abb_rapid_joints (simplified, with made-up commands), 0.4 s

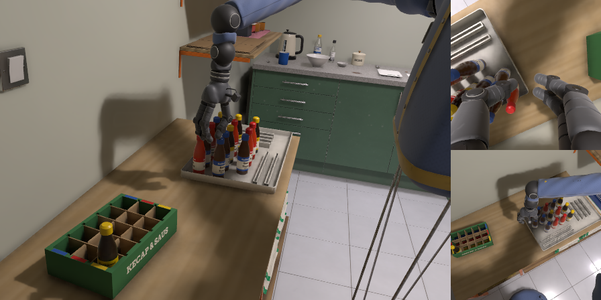R joints 96 51 -114 113 -66 -4 87, 682 -281 194, 4 8 -100, 44 90 9, 30, tips 0 -27 176, 15 26 178, -15 26 178. Torso joints 917. Base. Camera 288 879 663, 26 -88 -39, -95 -31 7
MoveAbsJ [95.8,50.7,-113.6,113.4,-65.9,-3.9,86.8], v10, fine, tool0;
g_MoveTo 30.4;
Set_thumb [0.0,-27.3,176.4];
Set_index [15.2,25.6,177.6];
Set_middle [-15.2,25.7,178.3];
Set_torso [916.6];
Set_base [0.0,0.0,0.0];

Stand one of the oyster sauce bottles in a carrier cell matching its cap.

MoveAbsJ [96.5,57.1,-114.6,112.4,-66.5,-3.4,82.3], v200, fine, tool0;
g_MoveTo 30.6;
Set_thumb [0.0,-26.9,176.7];
Set_index [15.2,25.7,177.5];
Set_middle [-15.2,26.0,178.4];
Set_torso [917.7];
Set_base [0.0,-0.1,0.0];
